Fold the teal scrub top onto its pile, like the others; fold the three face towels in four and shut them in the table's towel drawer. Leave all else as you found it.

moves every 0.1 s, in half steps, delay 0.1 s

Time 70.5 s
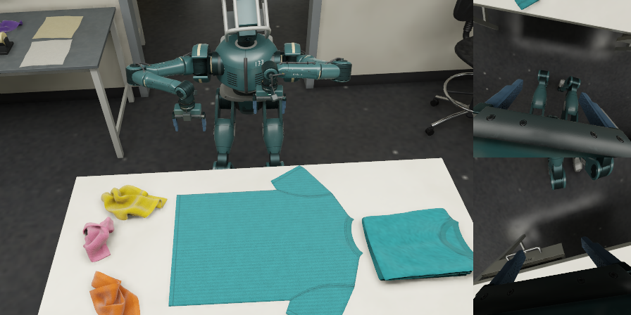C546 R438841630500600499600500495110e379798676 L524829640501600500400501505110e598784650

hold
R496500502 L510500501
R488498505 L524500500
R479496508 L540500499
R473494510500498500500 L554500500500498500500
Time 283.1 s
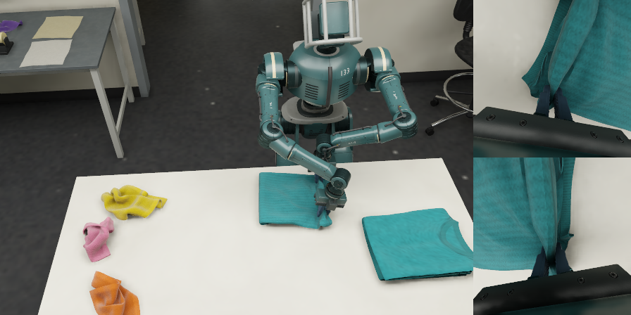C546 R570868528476597499597524502012e520794566 L573867571500600500400500498010e644789568

R488488499501500484500 L492486501
R488478497501500482500 L492482501
R488472497499500482500 L490478501
R488470497499500484500 L490474501
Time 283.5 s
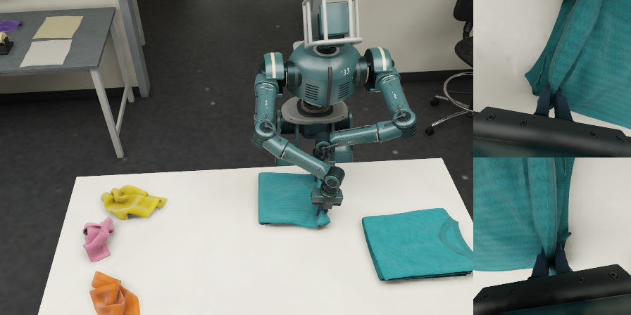C546 R568865528486599500599514502012e513793566 L572865571500600500400500498010e643788568

R488470497501500486500 L490470501502500500500
R488470497501500488500 L490470501
R492474497501502490500 L492476499
R494480500501500492500 L494482500
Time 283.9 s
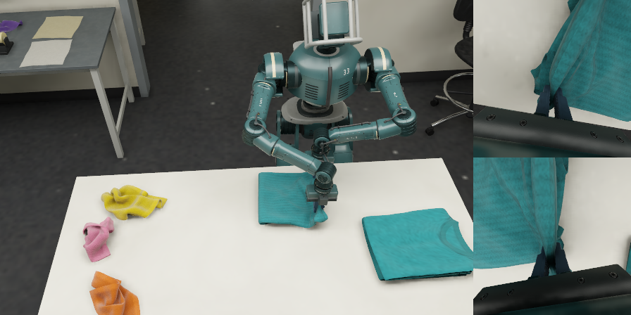C546 R565859528496600500600504503012e505790567 L569858571500600500400500498010e642785568

R496490500 L496490500
hold
hold
hold
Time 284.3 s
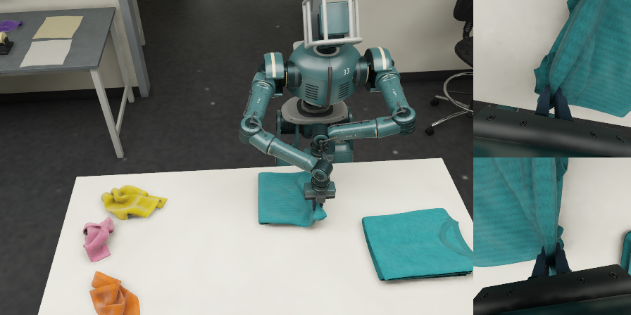C546 R564856528500600500600500503012e502789568 L568856571500600500400500498010e641784568

hold
R498492500 L498494502
R496484500 L496486502
R494478500 L494478502
R494476500 L492476499
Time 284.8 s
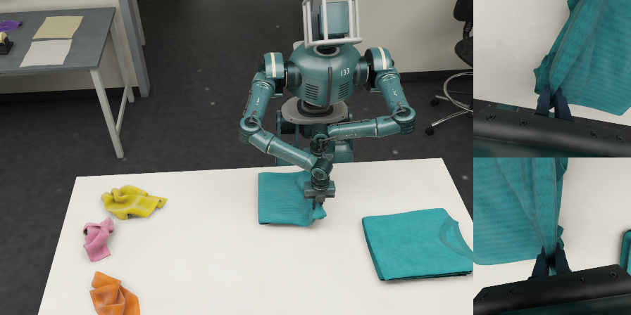C546 R564854528500600500600500503012e502789568 L568854571500600500400500498010e641783568

R494470500 L490474499
R492466499 L490470501
R490464499500502498500 L488466501
R488462499 L486462501e488472501
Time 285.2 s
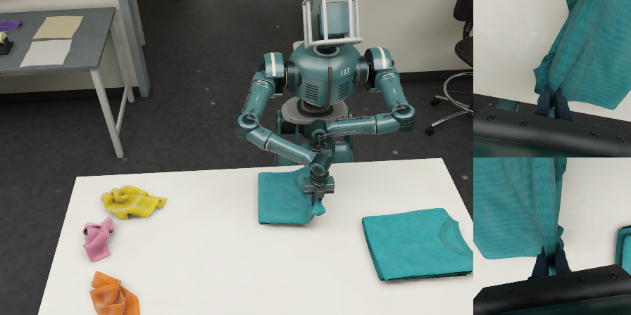C546 R562848528500600500600500503012e500786568 L566848571500600500400500498010e640781568

R488456499 L486460501e488472501
R488452499 L486456499
R488448499 L484452499
R486448499 L484450501
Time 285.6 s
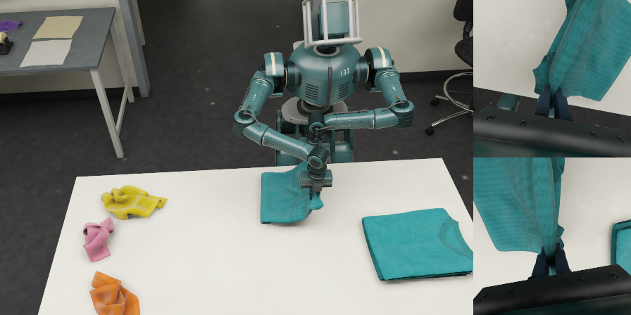C546 R560838528500600500600500502012e497781569 L563839571500600500400500498010e637775568

R486442497 L484444499
R486440497 L486442497
R488440495 L488440497
R488440495 L488440497
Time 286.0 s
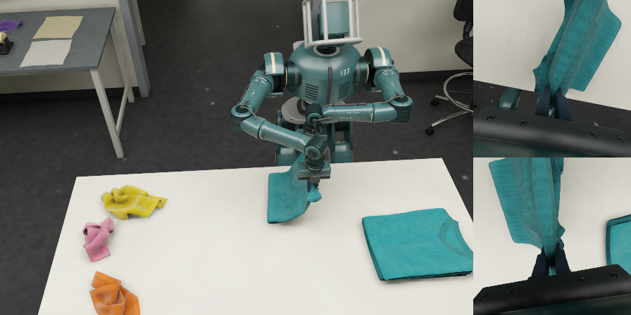C546 R557826527500600500600500502012e495776570 L560828571500600500400500498010e635770569

R486440495 L488440497
R488440495 L488442497
R490442495498504500500 L496442498500504500500e497468508
R494442498498508500500 L506442496500508500500e505466508
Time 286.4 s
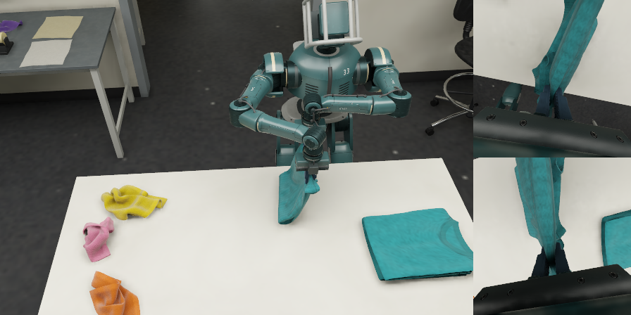C546 R554814526500600500600500502012e494771571 L557815570500600500400500498010e632765570

R498442496500512500500 L514442495500510500500
R500442496500514500500 L519444493500512500500
R498448496500516500500 L523448494500516500500
R496454498500518498500 L525454494502518500500
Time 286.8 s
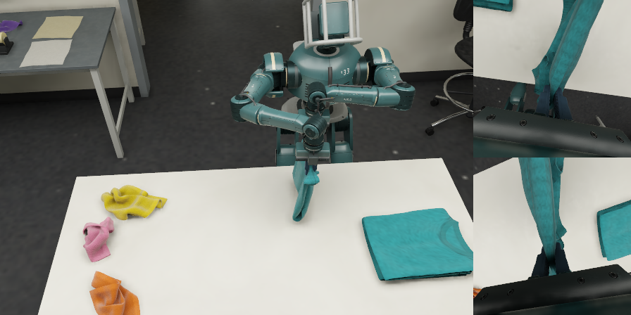C546 R554802526500600500600500493012e496765572 L560803568500600500400500506010e634758571

R494466500500524498500 L525468492500524500500
R490480501500528500500 L527482488500528500500
R486488501500530500500 L531488486500530498500
R486488503498532500500 L531488486500532500500
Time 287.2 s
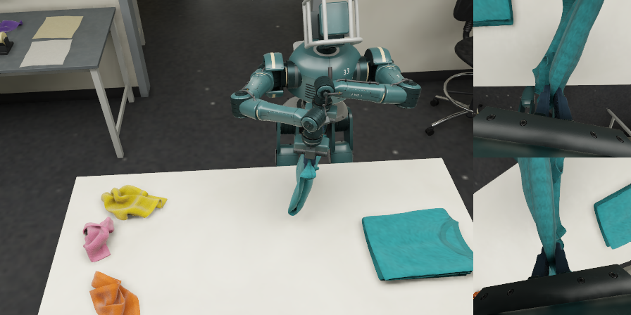C546 R552795526500600500597500476011e496762572 L566797566499600500403500524010e639757572

R486490503498532500500 L529490486498532500500
R488490503500532500500 L529492484498530500500
R490496505500532500500e489490507 L527496482498530498500e524490506
R490498505498532500500 L528500478498532498500e525482508
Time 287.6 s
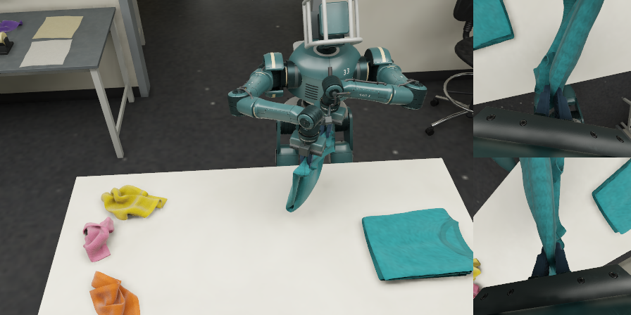C546 R549793527501600499589499455011e494760574 L572795563499600499410500544010e644758572

R490498505498532500500 L526500478498532500500e522490506
R490500505498532500500 L526500478500532500500e524500504
R494500506498530500500 L526500474498532498500e520508502
R494500506498530500500 L526498472498530498500e516510499
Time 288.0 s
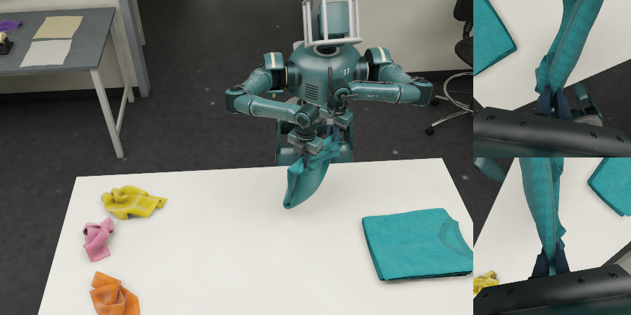C546 R547793528500600497577498436011e491759575 L577795558500600498423501564010e649756573

R493498508498532500500 L522500472498530498500e514510499
R495500508498532500500 L522500470498532500500
R495500508498532500500 L522500472496532498500
R495498508498530498500 L520500473496530498500
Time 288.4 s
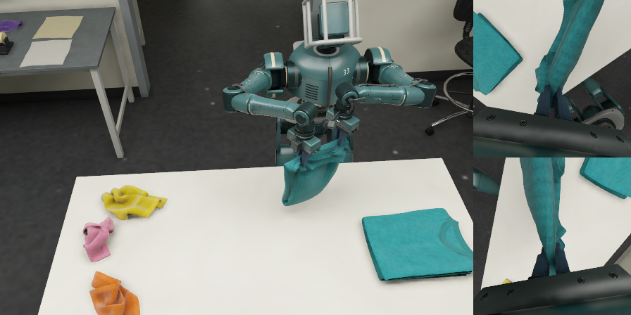C546 R546793529500600496561497421011e489759576 L582795552500600497439502579010e652758573

R498498506498518498500 L511500483498518500500
L505500492
R500500500500502502500
hold
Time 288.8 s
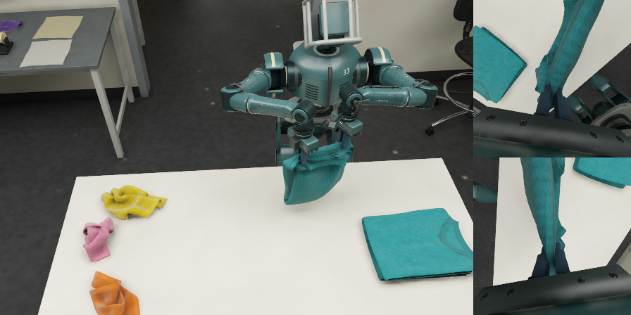C546 R546793530501600495552495415011e487758577 L584795549500600496448504585010e654759573

hold
hold
hold
hold
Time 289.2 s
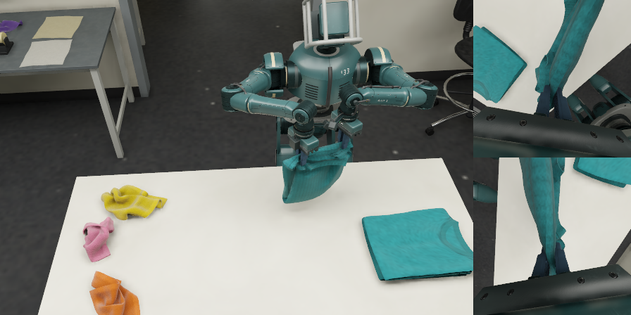C546 R546793530500600495552496415011e488758577 L584795549500600496447504585010e654759573

R498498500 L498498502
hold
hold
hold
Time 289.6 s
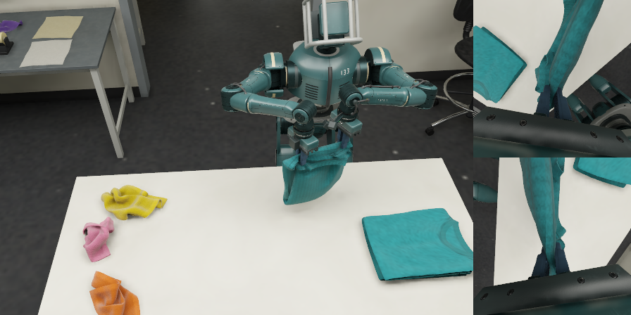C546 R546793530500600495552496415011e488758577 L584795549500600496447504585010e654759573

hold
hold
hold
R500500504498514498500 L507500487498514498500
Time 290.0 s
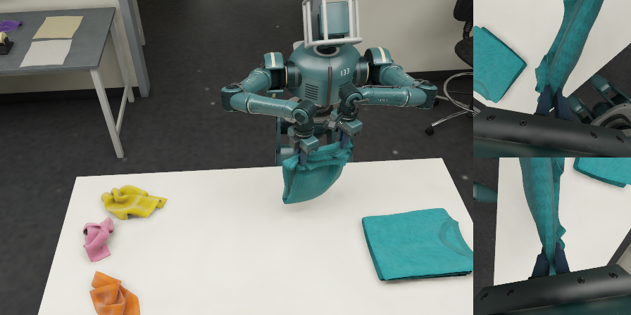C546 R546793530500600495552496415011e488758577 L584795549500600496447504585010e654759573

R500500506496526498500 L514500473496526498500
R501500508496530498500 L517500465496532498500
R503500508498532498500 L517500465496532498500
R503500508498532498500 L517500465496532498500
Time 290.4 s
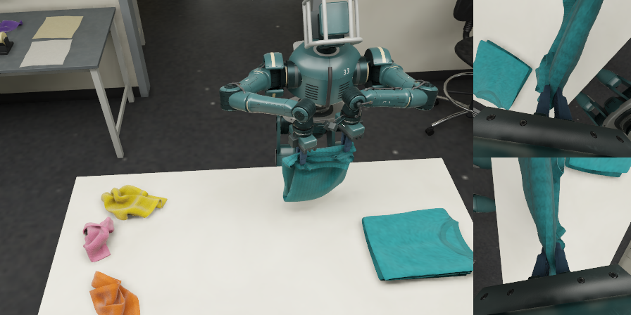C546 R546793532500600493537493407011e486758578 L587795544500600494463506593010e654760573

R501498508496532498500 L515500465496530498500
R503498508496532498500 L513500463496530496500
R507498509496532498500 L509500463494532496500
R509500507496530498500 L509502463494532496500
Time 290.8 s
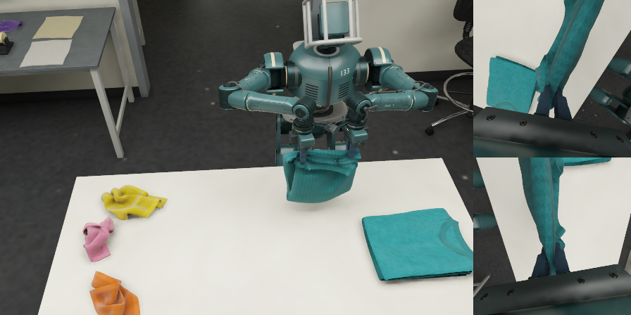C546 R547793533500600490515490402011e485758579 L589795536500600491484509598009e654761572

R509500507494530498500 L509502463494530496500
R509500509494532498500 L509500463494530496500
R509498509496532496500 L507498462494532496500e494492502
R513498507496530496500 L505500462494532496500
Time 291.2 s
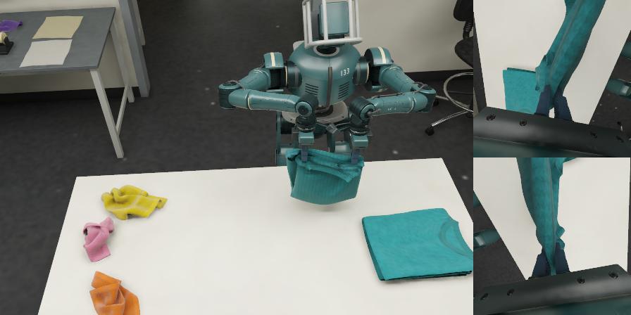C546 R549793535500599486492486401011e485757579 L591795528501599488507512599009e653762572

R516500505494530496500e504488502 L503500462494530496500
R516500505494530496500e504488502 L501500462492530493500
R516498505494530494500e504490502 L501500462492530493500
R518498503494530494500 L501500462492530493500
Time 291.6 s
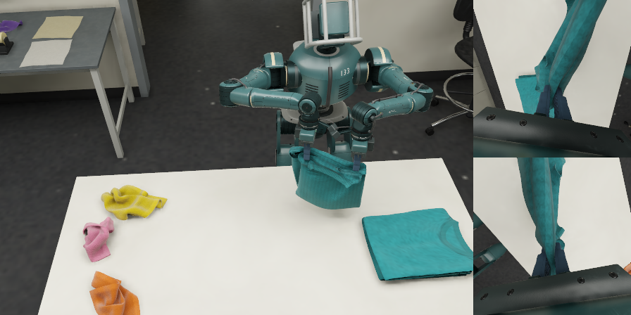C546 R552793536500599483471484406011e486755580 L591795520501599483528516595009e650761572

R518500503494532496500 L501500462494530494500
R520500502494532496500 L499500464492530493500
R520498502492530493500 L495500465492530493500
R522498500493530491500 L495500465492530493500
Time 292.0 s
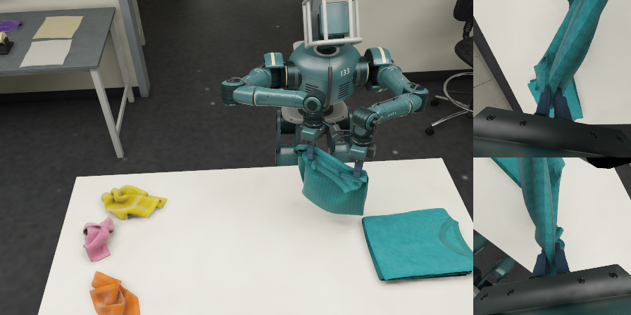C546 R556793537500598479451481415011e488753579 L591795513501598479549518586009e646761571

R522498500493530491500 L495500463493530491500
R522500500494530494500 L495502463491530491500
R522500498492530493500 L495500465491530491500
R524500496493530491500 L493500467491530491500
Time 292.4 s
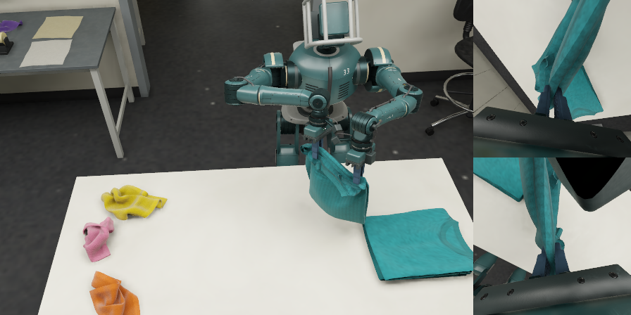C546 R561793536500596474433481428011e491752578 L590795505501597474567518572009e641761571

R526498496493528491500 L491500467491530491500
R527498494493528491500 L491500467491528489500
R527498492493530489500 L490500469491528489500
R527500492493530489500 L490500469491528489500
